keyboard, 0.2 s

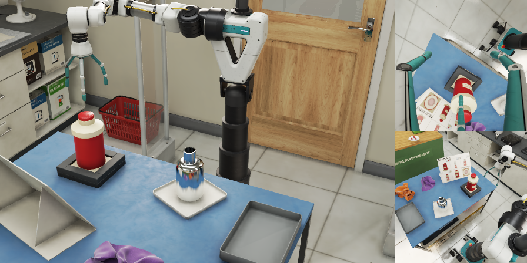R -445 879 1860, 0 100 0, 92 0 -39, 165, tips 0 -89 200, 77 44 200, -77 44 200. Base. Camera 1140, 0 50 87, 100 0 0

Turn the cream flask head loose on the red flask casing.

> d1 r10 s7 e17 x18 thumb 0 6 0 index -5 -3 0 middle 5 -3 0
